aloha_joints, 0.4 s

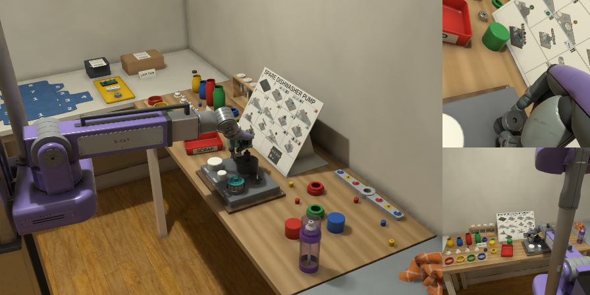R joints -5 85 72 26 -58 -49, 667 135 914, 0 -2 -100, 70 71 -1, 10, tips 15 26 122, 15 66 123, 7 36 87, -9 31 78, -18 32 70. Torso joints 662. Base. Camera 207 -1366 1856, 22 84 -50, 96 -28 -5
[-0.086, 1.488, 0.072, 0.460, -1.017, -0.858, 0.11, 0.015, 0.026, 0.122, 0.015, 0.066, 0.123, 0.007, 0.036, 0.087, -0.009, 0.031, 0.078, -0.018, 0.032, 0.070, 0.662, 0.000, 0.000, 0.000]

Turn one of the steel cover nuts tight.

[-0.047, 1.491, 0.104, 0.599, -1.207, -1.196, 0.01, 0.016, 0.035, 0.120, 0.017, 0.059, 0.122, 0.007, 0.035, 0.085, -0.009, 0.031, 0.076, -0.018, 0.032, 0.069, 0.662, 0.000, 0.000, 0.000]
